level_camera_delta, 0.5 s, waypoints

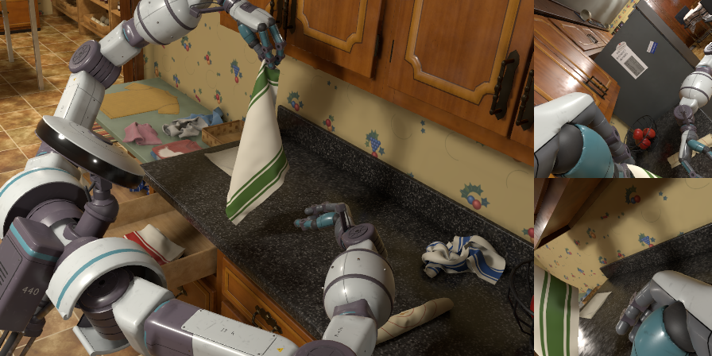R 156 866 1394, -78 38 50, 54 0 84, 35, tips 22 30 154, 30 85 154, 6 86 154. L 40 501 1565, 43 90 -10, -62 37 69, 0, tips 20 -49 154, 30 -64 155, 5 -61 154. Base. Camera 1957, 3 47 88, 100 -6 0

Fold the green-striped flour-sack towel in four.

R503499507500495500499t500500500m500501500 L499499498500504500500t505464484i499525489m502509495 B500500500
